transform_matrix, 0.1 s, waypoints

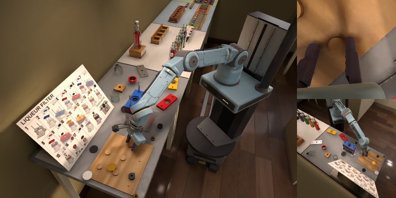R 824 113 877, 39 1 -92, 5 -100 1, 42. Base. Camera 1024 636 1689, -37 -62 -69, -87 50 1
matrix: 0.919 0.046 0.391 0.824 0.046 -0.999 0.009 0.113 0.391 0.010 -0.920 0.877; gripper: 0.042
base: 0.000 0.000 0.000

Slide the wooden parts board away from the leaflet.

matrix: 0.919 0.046 0.391 0.824 0.046 -0.999 0.009 0.113 0.391 0.009 -0.920 0.875
